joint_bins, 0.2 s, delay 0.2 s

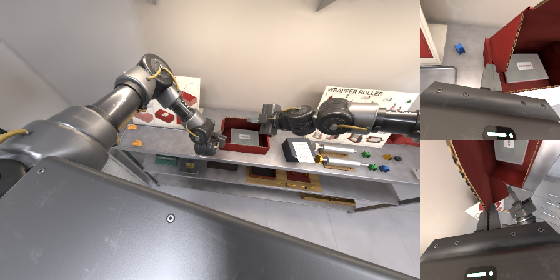R joints 91 31 -115 108 -15 -16 42, 567 -23 248, 38 69 -62, -78 -13 -62, 2. L joints 83 10 -138 105 -28 -72 -18, 564 106 102, 82 -9 -57, -11 -99 0, 0. Torso joints 905. Base. Head 17 57. Camera 117 21 728, 52 16 -84, 30 -96 0

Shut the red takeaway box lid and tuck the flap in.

128 128 128 126 128 131 127 0 127 124 122 123 134 130 128 0 128 128 128 128 128 128
